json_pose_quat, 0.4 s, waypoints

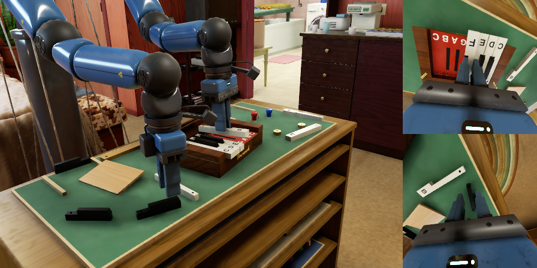R 665 -268 66, 0 0 -100, 87 -50 0, 28. L 634 -13 101, 7 -1 -100, 1 -100 1, 11. Base. Camera 1075 -720 423, -54 75 -38, 82 57 -5
{"right": {"position": [0.665, -0.268, 0.066], "rotation": [0.001, -0.866, -0.501, 0.001], "gripper": 0.028}, "left": {"position": [0.634, -0.013, 0.101], "rotation": [0.005, 0.999, 0.007, 0.036], "gripper": 0.011}, "base": [0.000, 0.000, 0.000]}

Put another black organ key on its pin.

{"right": {"position": [0.663, -0.271, 0.051], "rotation": [0.001, -0.868, -0.497, 0.001]}, "left": {"position": [0.632, -0.015, 0.094], "rotation": [0.005, 0.999, 0.008, 0.035], "gripper": 0.000}}
